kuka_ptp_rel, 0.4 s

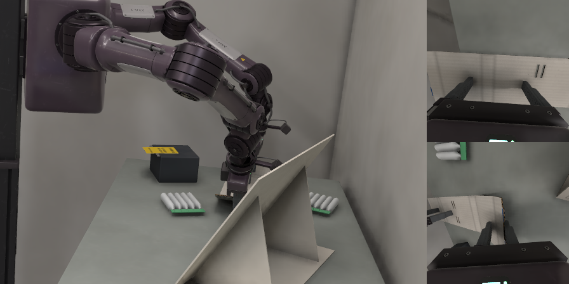R joints 92 58 -118 110 -36 1 -18, 468 -146 35, 20 46 -86, -34 -79 -50, 26. L joints 95 13 -126 63 -59 20 -61, 589 130 15, 1 0 -100, -42 -91 0, 110. Torso joints 728. Base. Camera -77 -1720 617, 27 93 -26, 96 -26 10

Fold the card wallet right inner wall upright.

R: PTP_REL {A1 4.76, A2 -13.95, A3 -1.29, A4 -5.13, A5 -14.79, A6 -0.48, A7 10.61}
R: GRIP(24.2)
L: PTP_REL {A1 -0.04, A2 -0.09, A3 -0.03, A4 -0.18, A5 -0.01, A6 0.10, A7 -0.06}
L: GRIP(110.0)
